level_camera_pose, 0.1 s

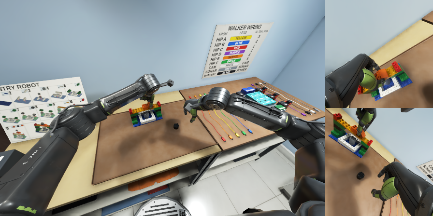R 141 432 393, -1 100 0, -36 0 93, 27, tips 15 18 124, 15 75 125, 7 43 74, -10 40 66, -21 39 59. L -76 427 492, -2 100 -1, 37 0 -93, 15, tips 15 -26 124, 15 -67 125, 7 -45 63, -10 -43 56, -22 -42 51. Base. Camera 547, 0 68 73, 100 0 0
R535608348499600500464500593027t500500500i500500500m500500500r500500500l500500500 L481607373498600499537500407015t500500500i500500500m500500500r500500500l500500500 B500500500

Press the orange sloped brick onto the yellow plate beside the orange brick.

Rt501501500r500500499 L481607373498600499537500407000t502477493i504523492m500500501r500501500
